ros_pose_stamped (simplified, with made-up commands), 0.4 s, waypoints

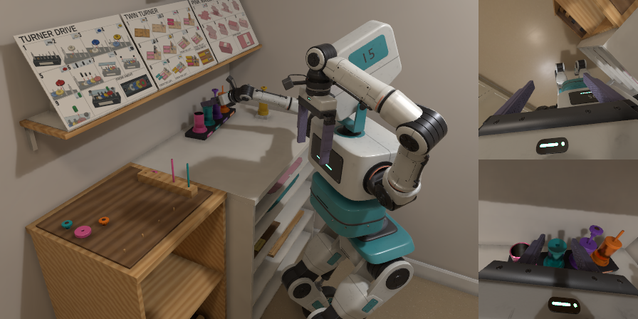R 333 -852 142, 53 -76 -39, -82 -57 0, 68. L 275 133 351, 0 0 -100, 0 -100 0, 128. Base. Camera 789 1044 876, -27 -83 -48, -95 31 0
right_pose: {position: {x: 0.3326, y: -0.8518, z: 0.1417}, orientation: {x: 0.739, y: -0.385, z: 0.489, w: 0.257}}
right_gripper: {position: 0.0677}
left_pose: {position: {x: 0.2746, y: 0.1330, z: 0.3511}, orientation: {x: 1.000, y: 0.000, z: 0.000, w: 0.000}}
left_gripper: {position: 0.1280}
base: {forward: 0.0000, left: 0.0000, turn_left: 0.000}

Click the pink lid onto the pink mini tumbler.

right_pose: {position: {x: 0.3078, y: -0.7850, z: 0.2166}, orientation: {x: 0.784, y: -0.340, z: 0.476, w: 0.208}}
left_pose: {position: {x: 0.2745, y: 0.1333, z: 0.3511}, orientation: {x: 1.000, y: 0.000, z: 0.000, w: 0.001}}
